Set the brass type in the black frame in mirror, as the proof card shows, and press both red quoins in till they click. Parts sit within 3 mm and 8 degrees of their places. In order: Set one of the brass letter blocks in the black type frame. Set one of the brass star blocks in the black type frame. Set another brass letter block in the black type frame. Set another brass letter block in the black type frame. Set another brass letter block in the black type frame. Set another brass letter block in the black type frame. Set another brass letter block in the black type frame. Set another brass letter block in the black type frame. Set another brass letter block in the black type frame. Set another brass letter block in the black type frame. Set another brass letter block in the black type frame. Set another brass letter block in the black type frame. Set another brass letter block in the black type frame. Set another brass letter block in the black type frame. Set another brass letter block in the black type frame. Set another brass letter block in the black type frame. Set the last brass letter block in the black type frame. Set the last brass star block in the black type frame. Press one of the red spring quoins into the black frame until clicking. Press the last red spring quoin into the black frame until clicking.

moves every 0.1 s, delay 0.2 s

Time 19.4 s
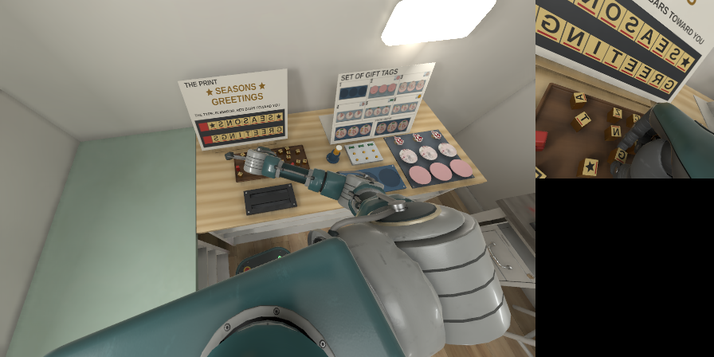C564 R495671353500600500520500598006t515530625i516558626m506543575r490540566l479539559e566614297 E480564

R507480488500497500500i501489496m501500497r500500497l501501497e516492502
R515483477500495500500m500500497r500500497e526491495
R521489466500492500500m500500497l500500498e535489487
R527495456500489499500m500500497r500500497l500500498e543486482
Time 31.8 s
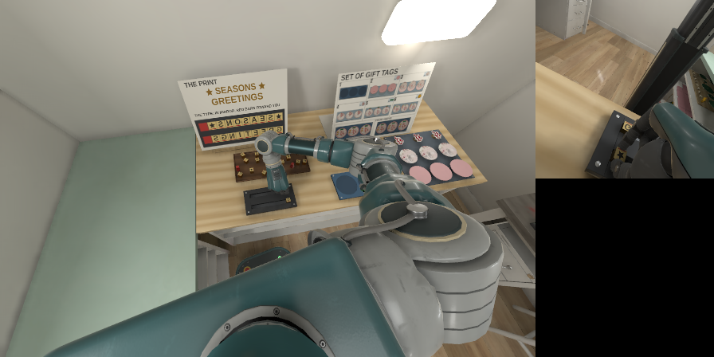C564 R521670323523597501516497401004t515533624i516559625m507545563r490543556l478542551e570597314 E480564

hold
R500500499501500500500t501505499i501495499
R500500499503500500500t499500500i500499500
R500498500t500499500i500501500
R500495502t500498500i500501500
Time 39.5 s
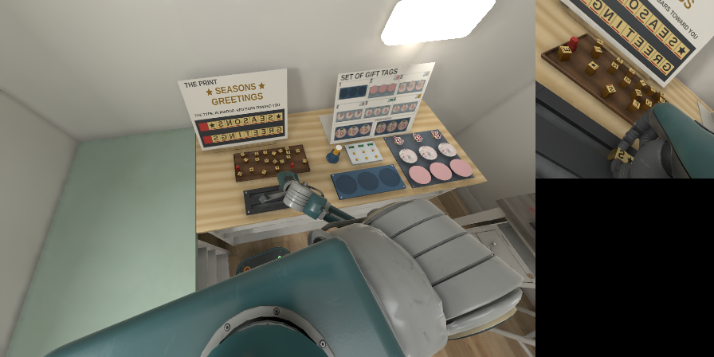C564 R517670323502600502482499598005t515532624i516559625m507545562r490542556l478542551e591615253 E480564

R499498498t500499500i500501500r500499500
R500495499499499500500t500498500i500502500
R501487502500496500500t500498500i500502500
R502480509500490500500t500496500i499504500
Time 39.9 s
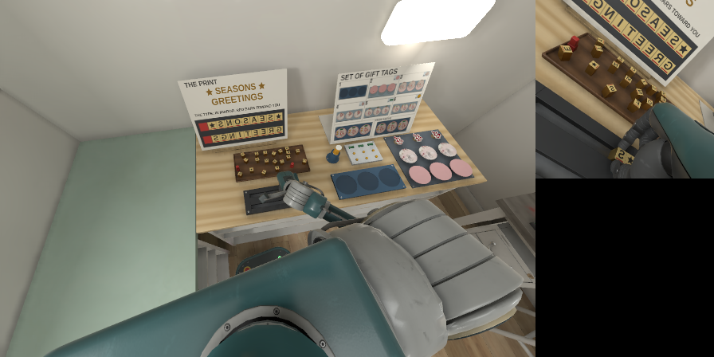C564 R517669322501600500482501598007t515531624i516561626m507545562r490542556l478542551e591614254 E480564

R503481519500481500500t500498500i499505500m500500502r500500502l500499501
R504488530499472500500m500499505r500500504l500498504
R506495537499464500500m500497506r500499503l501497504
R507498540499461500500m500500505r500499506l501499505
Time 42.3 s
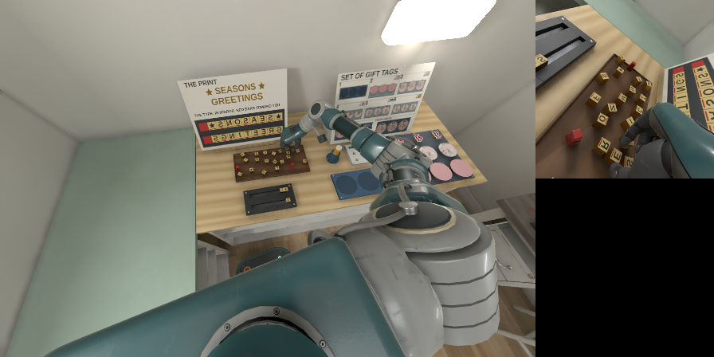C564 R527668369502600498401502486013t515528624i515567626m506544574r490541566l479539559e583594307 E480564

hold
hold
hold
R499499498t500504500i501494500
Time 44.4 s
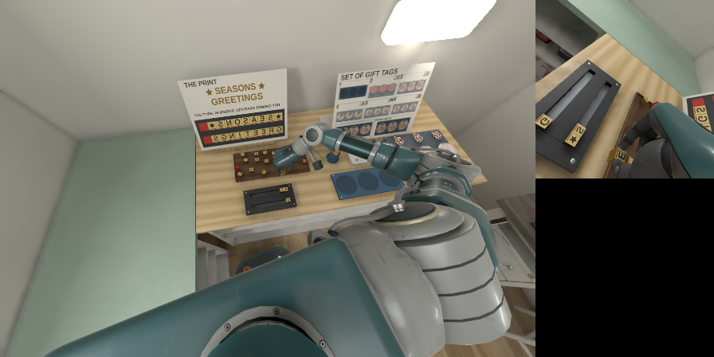C564 R516661332503600499401503484004t515533624i516559626m507544566r490541558l479540553e601587295 E480564

R490505463m500501498r499501499
R493507477
R496509489
R498510495
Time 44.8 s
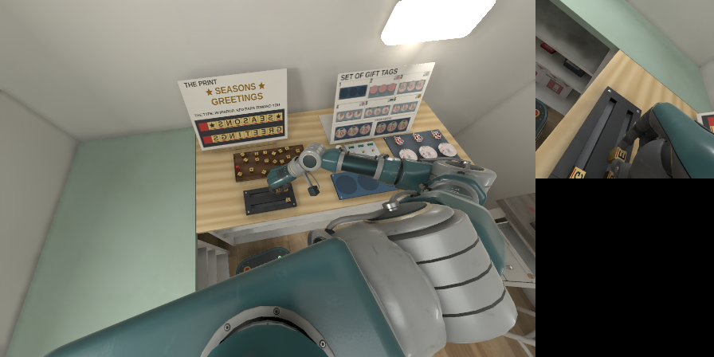C564 R512663317502600499401502485005t515533624i516559626m507545563r490542557l478542552e604587291 E480564

R499507498e499500502
hold
hold
hold
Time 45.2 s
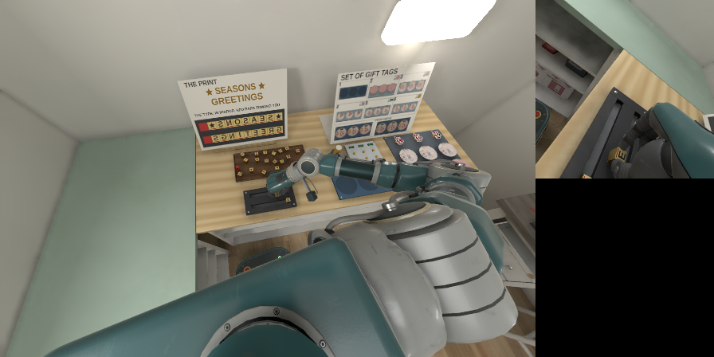C564 R512666315502600499401502485005t515533624i516559626m507545563r490542557l478542552e603588291 E480564

R499500499500500501500
R499502500500500502500
R499503500
R500503499
hold
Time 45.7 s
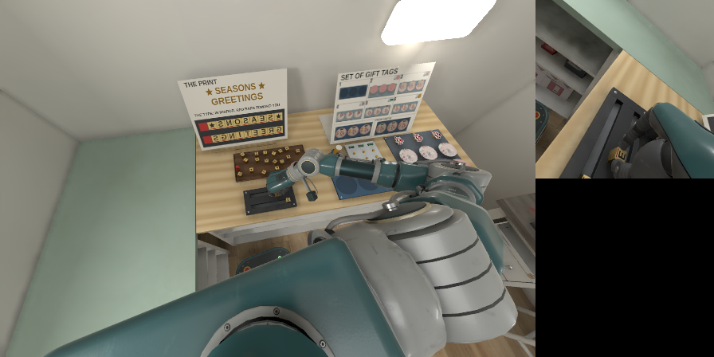C564 R512666315501600499401500485005t515533624i516559626m507545563r490542557l478542552e603588291 E480564

hold
hold
R499500499500500499500t501506498i501494498
R499500499500500498500t500499500i500499500
Ri500501500
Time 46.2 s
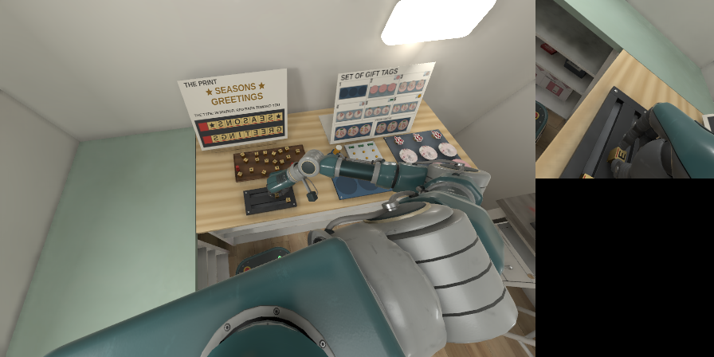C564 R512667316500600499401500485005t515533624i516559626m507545563r490542557l478542552e603589291 E480564

R499499498t500499500i500502500
R499497498t500498500i500502500
R499494499t500497500i499503500
R499486499501496500500t500493500i499509500m500498503r500498502l500499501
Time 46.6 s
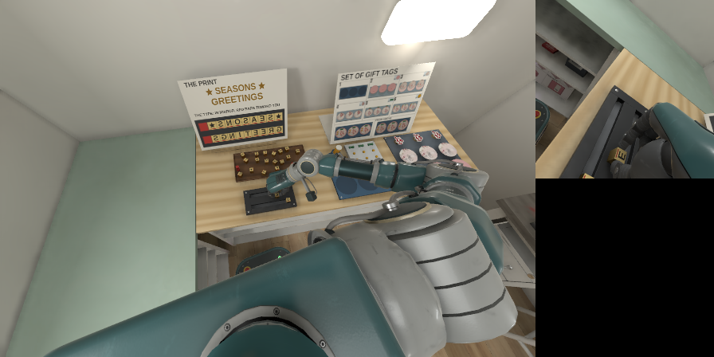C564 R512667315502600499401502485008t515530624i516561626m507545563r490542557l478542552e603589291 E480564

R499481499500491500500t500495500m500499503r500498506l500500503
R500485499500483500500m500499507l500499504
R500494499500476500500m500500506
R500499499500469500500m500500506r500500502l501498504
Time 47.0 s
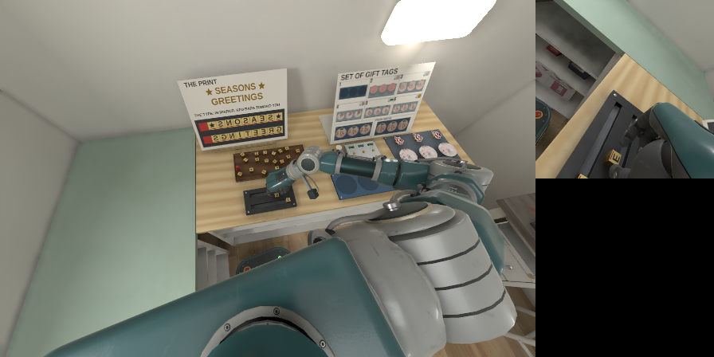C564 R512661316502600499403502476017t515525624i515569626m507544566r490540560l478541554e603587293 E480564

R499499499500465500500m500499503r500500502
R499499499499463499500m499500502l501499503
R499499499500462499500m499500502r500500502
R500500499500462500500
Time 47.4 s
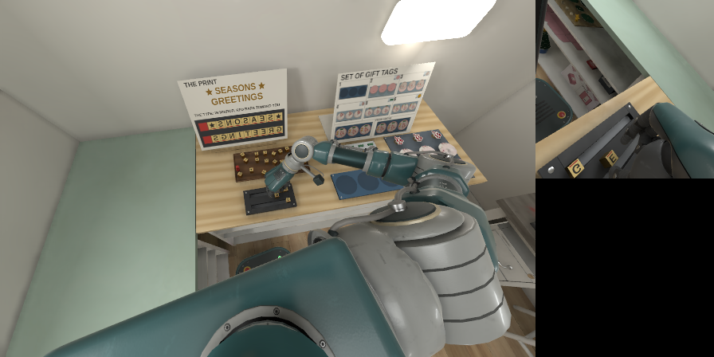C564 R512660315502600500423501436018t514524624i515570626m507543573r490540564l479539558e595591299 E480564

R500500499500462500500
R500500498500462499500r500500501
R499500498500463499500
R499500499500466499500
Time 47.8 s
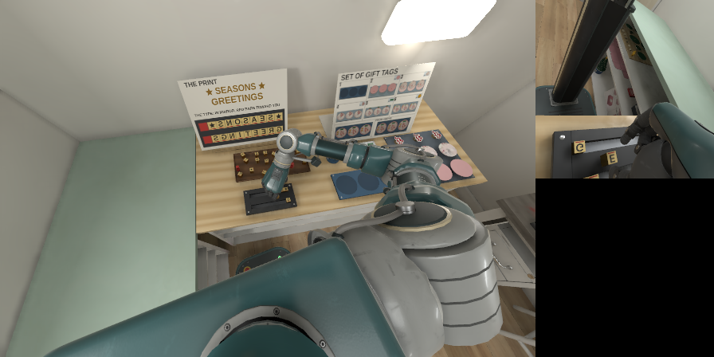C564 R512660316502600500467501406018t514524624i515570626m506543574r490540565l479539559e584594307 E480564

R500501499500471499500
R500503499500479499500
R500504499500487500500
R499503499500494500500
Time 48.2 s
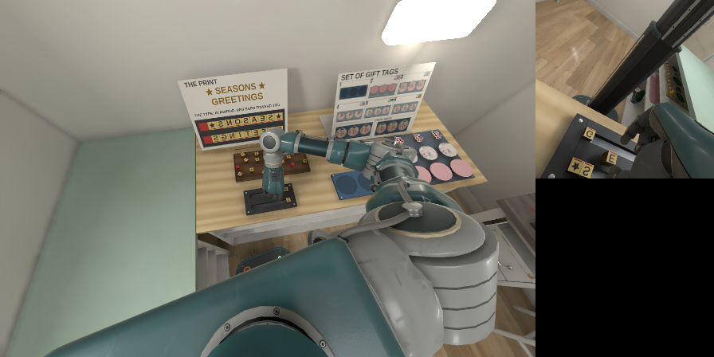C564 R513661315502600500512500401018t514524624i515570626m506543574r490540566l479539559e576596311 E480564

hold
hold
hold
R500504499501499500500t501504500i500493499
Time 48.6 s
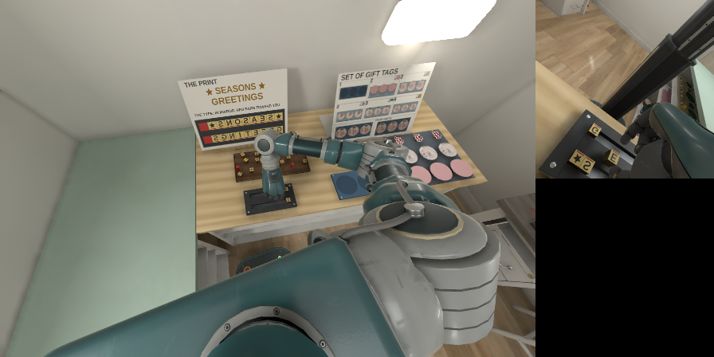C564 R512662316502600500520500402018t514524624i515570626m506543574r490540566l479539559e575596312 E480564

R500509499501497500500
R500512498t501504500
R500511498t500503500i500496500
R500507498500501500500t500503500i500497500
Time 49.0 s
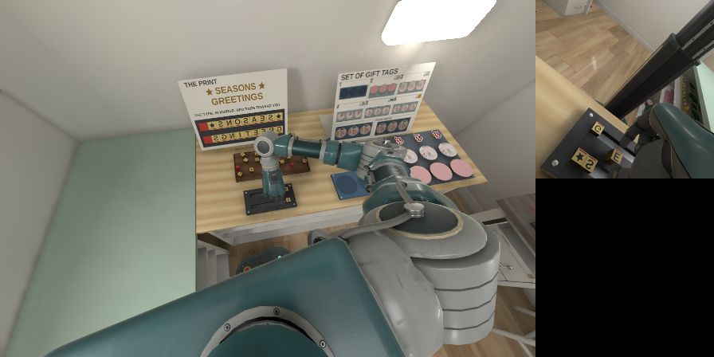C564 R513665316502600501523500403011t515528624i516564625m506543574r490540566l479539559e574597312 E480564

Rt500503500i500496500
R499499499500502500500t500504500i500496500
Rt500504500i500496500
R499496498t499500500i500499500
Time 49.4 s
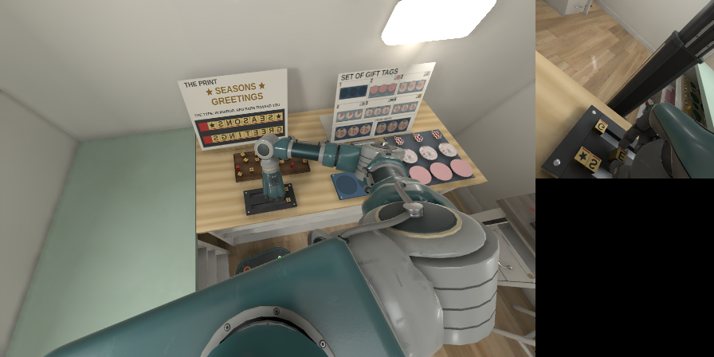C564 R513667315502600501521500402006t515531624i516561625m506543574r490540566l479539559e574598311 E480564

R500493499500501500500t500504499i501496499m500500499r500500499
R500493505500502500500t501508497i502491497m501500497r500500497l500500498
R500495511500503500500t501511496i501489496l501500497
R499497513500504500500t501510497i501490496m500500497r500500497
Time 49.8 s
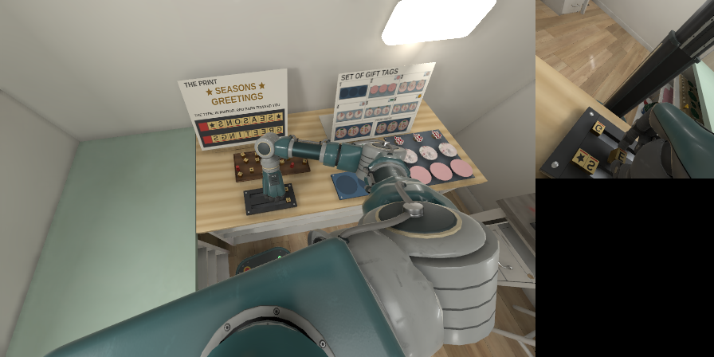C564 R513665316502600500519500402005t515532624i516559625m506543573r490540565l479539559e575597311 E480564

R499499512500504500500t501511497i501489496m500500497r500500497l501501497
R499502507m500500497
R499504502i502490497m500500497r500500497l500500498
R500504499m500500497r500501497l500500498
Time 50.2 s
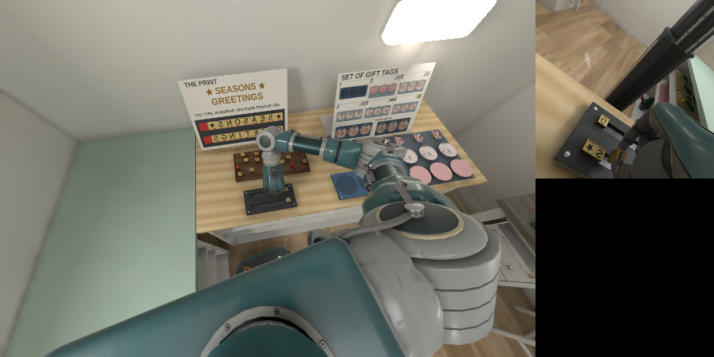C564 R513665321502600500515500401004t515532624i516558625m507544569r490540561l479540555e574596312 E480564

hold
Rm500500497r500501498l500501498
R499499499
Rm500500497r500501498
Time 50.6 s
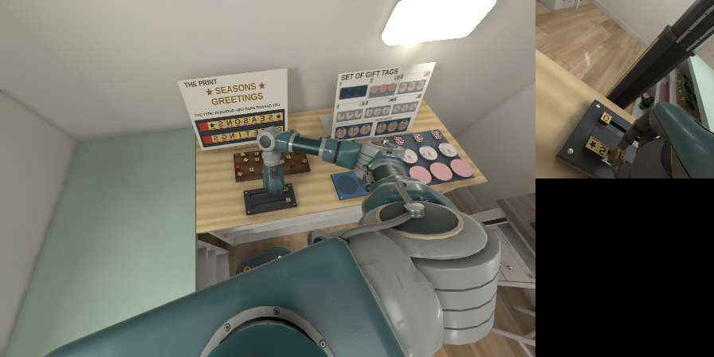C564 R513666321502600500515500401004t515533624i516559625m507544567r490540559l479540553e573597312 E480564

R500500499499500501500
R502501500497501502500t502511497m500501498r500501499l500501499
R503503500497501502500
R503505500
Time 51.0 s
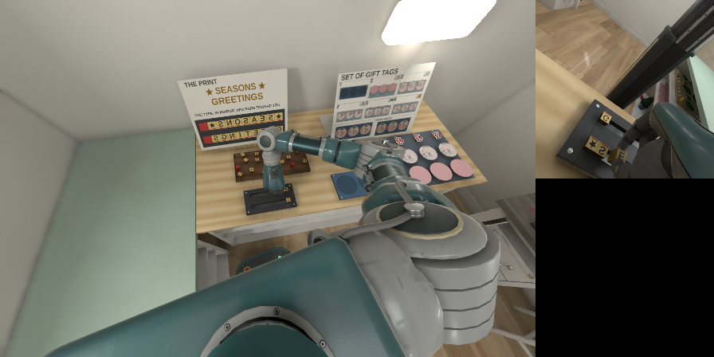C564 R513666321500600498514498401004t515533624i516559625m507544563r490541557l478541552e574597312 E480564

R502507499r499501499
R501508499
R501506499
R501502499
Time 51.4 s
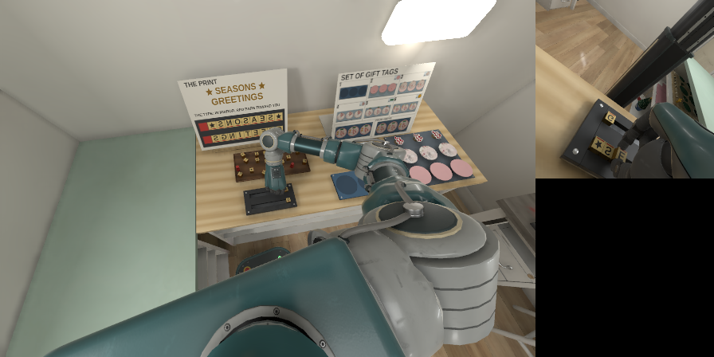C564 R514669322500600497514497401004t516533624i516559625m507545563r490542556l478542551e574598311 E480564

hold
R500499499
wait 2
R500500499502500500500t501505499i501494498
R500500499503500501500t499500500i500499500
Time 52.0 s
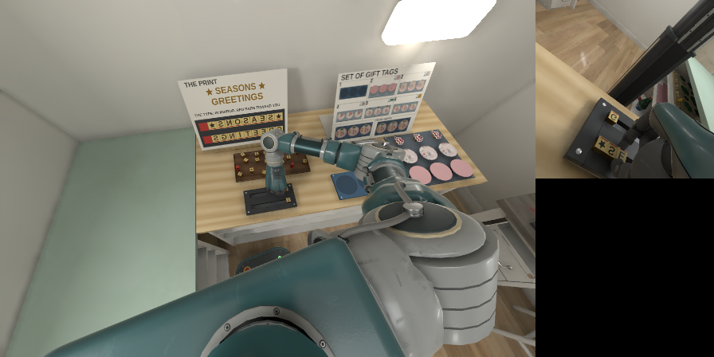C564 R515669322500600497514497401004t516533624i516559625m507545563r489542556l478542551e574598311 E480564

R500498499t500499500i500501500
R500494500501500500500t500499500i499502500
R501486504t501498500i500502500
R503480510t501497500i500503500
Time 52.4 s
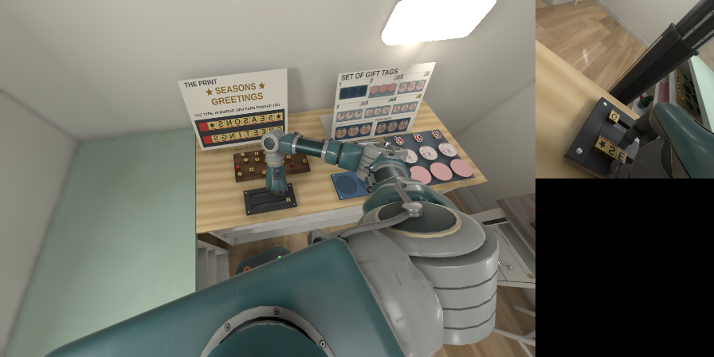C564 R515669322499600500514500401007t515531624i516561626m507545563r489542556l478542551e575597311 E480564

R506482521500499499500t500494500i500508500m500499504r500500503l501498502
R509488532i499507500r500499504l501497503
R511494542500499499500m500500506r500498507l500498505e490488514
R513498547501499499500m500500506
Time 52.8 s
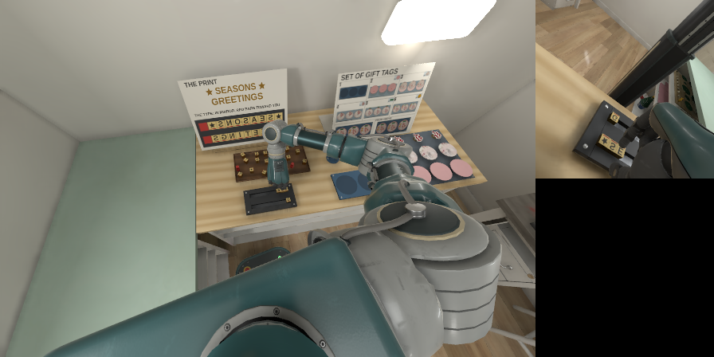C564 R517662331500600500515500401015t515526624i516568626m507544566r490542558l479540553e575594314 E480564

R514499549501499499500m500500506r500500504l501500502
R514499547501498498500m500500505r500500502l501500502
R513500543m499500502r500500502
R511503537m499500501l500500502
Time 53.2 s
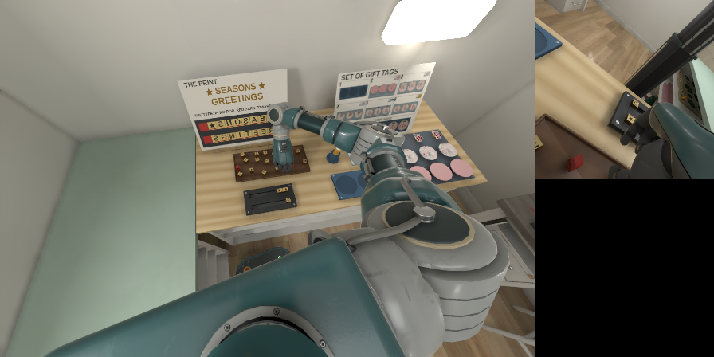C564 R523662350501600500516500401017t515525624i515569626m507544573r490541564l479539557e567590320 E480564

R508507526501499499500r500500502
R504509515m500500501l500500502
R501507506
hold
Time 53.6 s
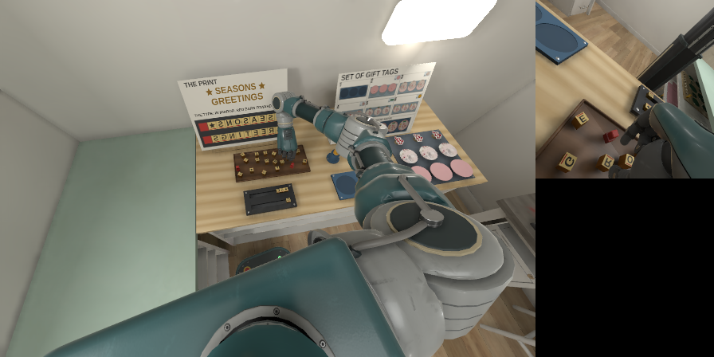C564 R527664363502600500518500402017t515525624i515569626m506543574r490540566l478539559e559588324 E480564

R500500499
hold
R500500498t500502500i500496500
R500503498500502500500t500504500i500494500
R500508498500503500500t500504500i500494500
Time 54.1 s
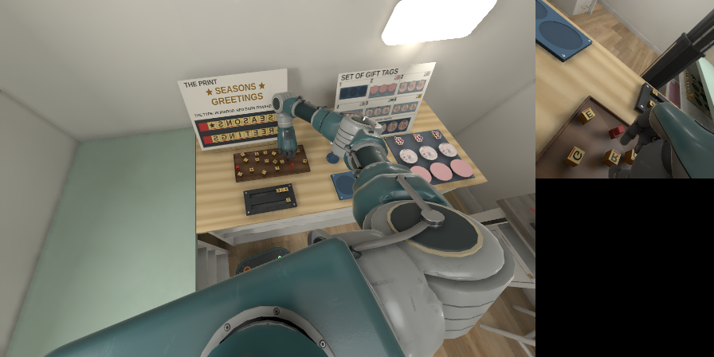C564 R527665363502600501518500402016t515525624i515569626m506543574r490541566l478539560e558588324 E480564

R499511499t500504500i500494500
R499511499t499504500i500494500
R500506498t500503500i501494500
R500502497500499500500t500503500i501493499
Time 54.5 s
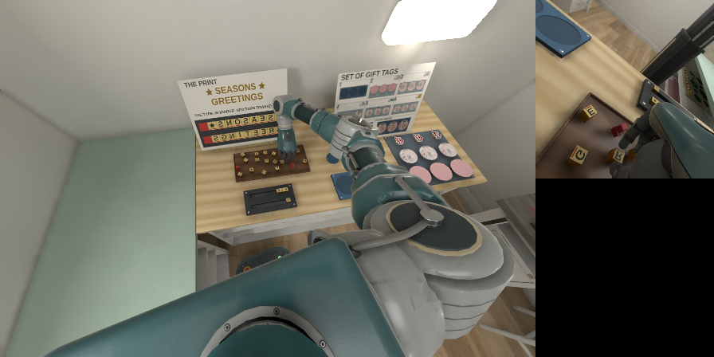C564 R527669363502600500515500401007t515530624i516561626m506543574r490541566l478539560e555590323 E480564

Rt500502500i500496499
R500498498500498500500t501507498i501493497m500500498r500500498l501501498
R500492498t501512496i501490496m500500497r500500497
R499486497i502490496m500500497l501501497
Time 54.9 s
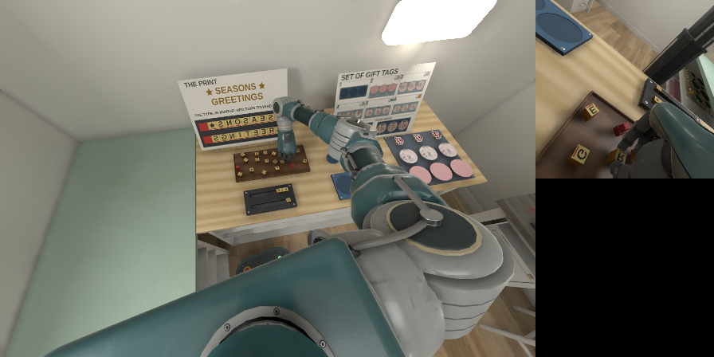C564 R527670363502600500517500401006t515530625i516558626m506544574r490541566l478539559e555590323 E480564

R498481492t501512497i502489497m500500497r500500497
R498480484m500500497r500500497l501500498
R496483470m500500497r500500497l500500498
R493488457500501500500m500500497r500500497l500500498e531501488
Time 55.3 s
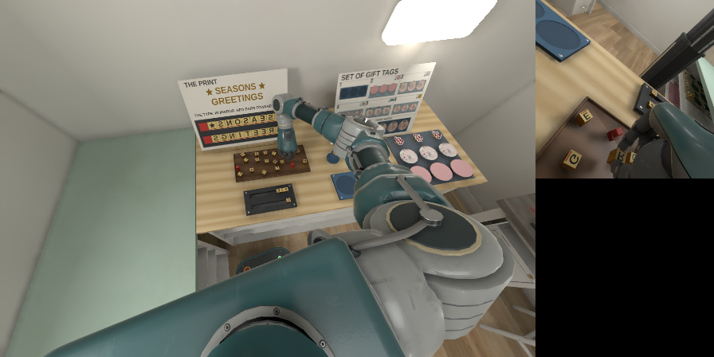C564 R527663360502600501517500402004t515532624i516558626m506544570r490541562l479540556e562589322 E480564

R491494445e531503484
R490498438m500500497r500501497l500501498e529505482
R489500435500501500500
R489501435i502488496m500500497r500501497l500501498
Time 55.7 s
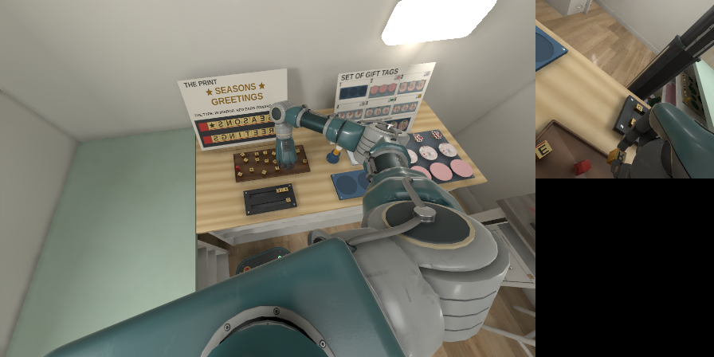C564 R523660340502600501517501401004t515532624i516558626m506544567r490541559l478540554e575590316 E480564

R490501441499501500500
R491503449
R493506464499501500500t502511497m500501498r500501499l500501499
R496509477
